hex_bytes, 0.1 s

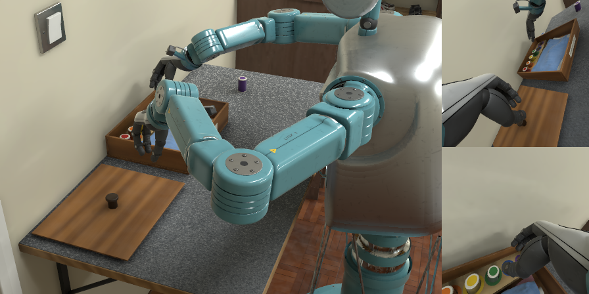R -171 728 1480, -49 86 -15, -34 -3 94, 40, tips 15 20 124, 21 74 125, 4 74 126. L -149 692 1088, -10 99 4, 61 9 -79, 18, tips 15 -31 124, 21 -64 125, 4 -64 125. Base. Camera 845, 1 53 85, 100 -1 0

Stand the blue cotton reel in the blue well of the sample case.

7B08847D97F0808835958800800800800800800800800800800800800800800800CE2800800800800800800800800800800800800
